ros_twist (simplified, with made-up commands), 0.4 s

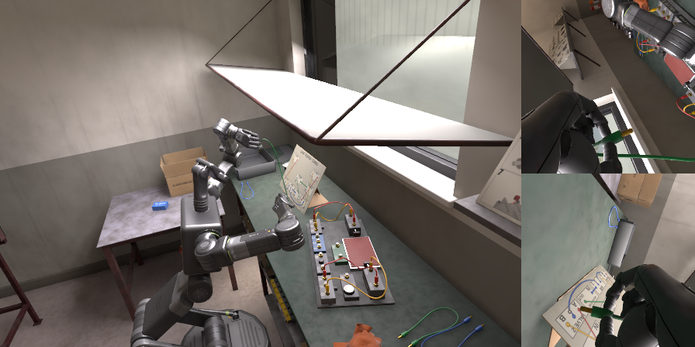R 510 154 127, 76 46 -46, -53 85 -3, 0, tips 18 35 107, 21 57 109, 7 44 65, -10 41 58, -21 40 52. L 408 165 480, 90 1 -43, -1 100 0, 1, tips 19 -35 106, 19 -56 108, 6 -45 63, -10 -44 55, -22 -42 50. Base. Camera 135 -1281 1025, 15 89 -42, 97 -22 -13

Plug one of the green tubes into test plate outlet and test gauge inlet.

right_twist: {linear: {x: -0.008, y: -0.004, z: 0.004}, angular: {x: 0.00, y: 0.00, z: 0.00}}
right_gripper: {position: 0.000}
right_thumb: {thumb_x: 0.002, thumb_y: 0.004, thumb_z: -0.004}
right_index: {index_x: 0.000, index_y: -0.005, index_z: -0.003}
right_middle: {middle_x: 0.000, middle_y: 0.001, middle_z: -0.002}
right_ring: {ring_x: 0.001, ring_y: 0.003, ring_z: -0.002}
right_little: {little_x: -0.001, little_y: 0.003, little_z: -0.003}
left_twist: {linear: {x: -0.009, y: -0.005, z: 0.003}, angular: {x: 0.00, y: 0.00, z: 0.00}}
left_gripper: {position: 0.000}
left_thumb: {thumb_x: 0.000, thumb_y: 0.000, thumb_z: 0.000}
left_index: {index_x: 0.000, index_y: 0.000, index_z: 0.000}
left_middle: {middle_x: 0.000, middle_y: 0.000, middle_z: 0.000}
left_ring: {ring_x: 0.000, ring_y: 0.000, ring_z: 0.000}
left_little: {little_x: 0.000, little_y: 0.000, little_z: 0.000}
cmd_vel: {linear: {x: -0.168, y: -0.002}, angular: {z: -0.462}}
